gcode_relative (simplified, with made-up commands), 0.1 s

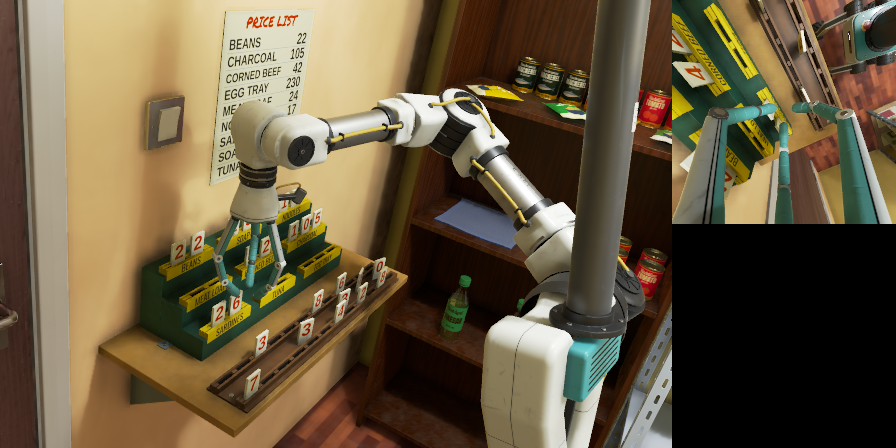R 573 77 123, -2 -3 -100, -67 74 -1, 28, tips 0 -20 199, 18 11 200, -18 10 199. Base. Camera -80 733 711, 54 -72 -43, -74 -65 17

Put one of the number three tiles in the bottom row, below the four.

G91 G1 X-6.9 Y0.2 Z-11.9 A0.0 B0.0 C0.0 S27.5
